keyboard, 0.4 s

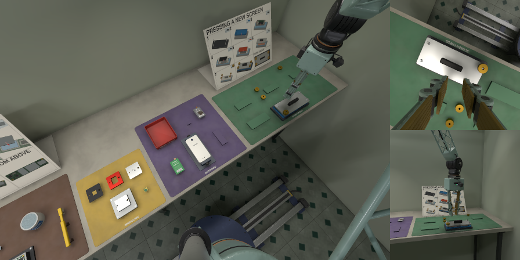R 452 637 537, 0 100 -1, -65 -1 -76, 34. Base. Camera 742, 0 89 46, 100 0 0

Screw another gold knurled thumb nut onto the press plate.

> d17 r1 w88 q10 z6
